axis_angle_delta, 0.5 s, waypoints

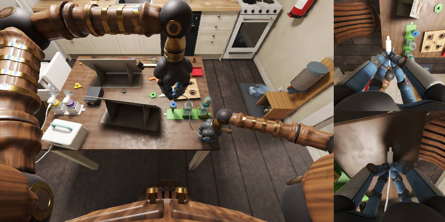R 484 -244 26, 3 18 -98, -59 79 13, 0, tips 0 -8 180, 11 2 180, 1 11 180, -9 2 181. L 480 -23 480, 0 0 -100, 72 70 0, 0, tips 0 7 182, 10 -2 183, -1 -10 182, -11 -1 182. Base. Head 0 57. Camera 107 -2 938, 54 0 -84, 0 -100 0

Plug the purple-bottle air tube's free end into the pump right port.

right position: 0.0 -0.2 5.7; rotation: -0.69 -0.07 0.72 1.3; thumb: 0.0 1.8 -1.1; index: -2.6 -0.2 -1.7; middle: -0.1 -2.7 -1.8; ring: 2.8 -0.2 -1.9
left position: -0.1 2.6 -0.7; thumb: 0.0 -3.1 -2.0; index: -4.5 0.2 -3.3; middle: 0.1 4.3 -3.2; ring: 4.2 0.1 -3.2
base: 0.0 0.0 0.0
head: -0.1 0.0
